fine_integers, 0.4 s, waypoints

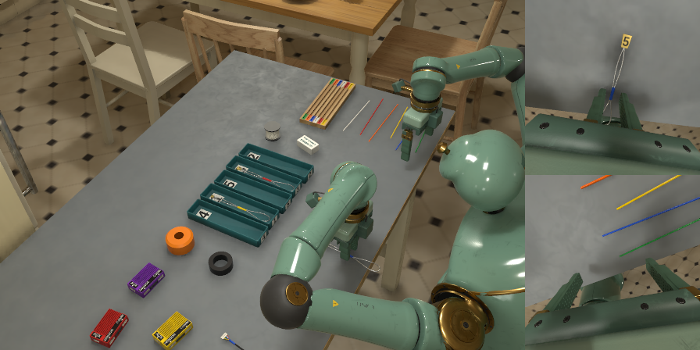R 504 -219 51, 0 -1 -100, 0 -100 1, 110. L 463 150 19, -1 1 -100, 8 -100 -1, 24. Camera 52 844 1032, 49 -52 -70, -76 -64 -6
50419,-21905,5103,31350,6,26,11000,46289,15029,1923,-31331,-1286,147,2412

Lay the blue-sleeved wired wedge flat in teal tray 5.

50392,-21912,5099,31350,4,27,11000,46297,15086,1048,-31329,-1273,125,2412
